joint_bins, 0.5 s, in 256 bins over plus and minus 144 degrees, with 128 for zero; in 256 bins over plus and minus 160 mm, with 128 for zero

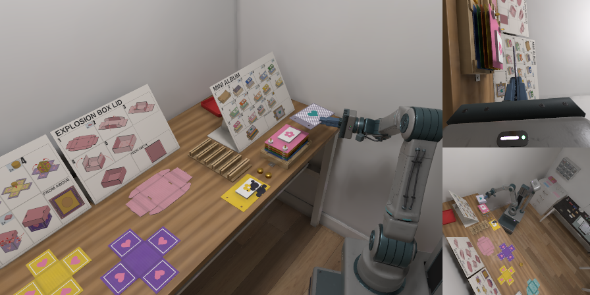R joints 94 19 9 115 93 82 -45, 309 -448 129, 100 -5 0, 0 1 100, 2. Torso joints 230. Base. Camera 363 725 924, 24 -74 -63, -96 -27 -5

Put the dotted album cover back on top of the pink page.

122 122 131 134 132 125 127 0 128 128 128 128
